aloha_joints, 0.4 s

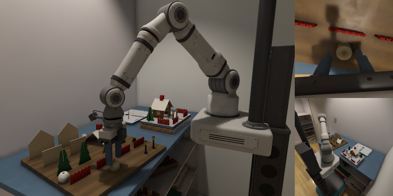R joints -56 46 99 0 35 50, 370 466 60, 1 0 -100, 12 -99 0, 50. Torso joints 601. Base. Camera -17 958 387, 45 -88 -17, -89 -45 0
[-0.985, 0.800, 1.726, -0.008, 0.610, 0.870, 0.46, 0.601, 0.000, 0.000, 0.000]

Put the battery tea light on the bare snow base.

[-0.986, 0.827, 1.724, -0.008, 0.584, 0.871, 0.46, 0.601, 0.000, 0.000, 0.000]
